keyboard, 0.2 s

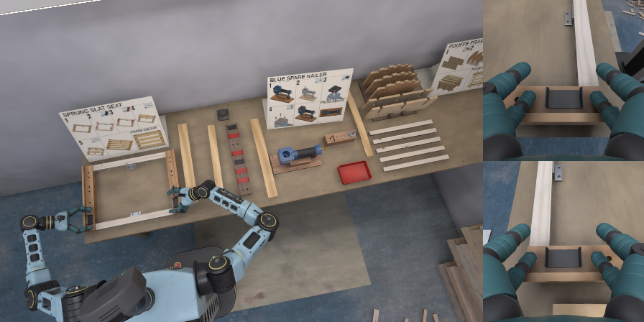R -318 1338 243, -78 61 -15, -20 -1 98, 69, tips 19 -43 131, 19 43 131, -19 41 131, -19 -41 131. L -709 1340 164, 82 54 17, 20 1 -98, 69, tips 19 42 131, 19 -43 131, -19 -42 131, -19 41 131. Base. Camera 1400, 1 95 32, 100 -1 0

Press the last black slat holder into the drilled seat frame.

R> r13 x8 thumb 0 2 0 index 0 -1 0 L> d1 r18 x10 thumb 0 -1 0 index 0 1 0 ring 0 1 0
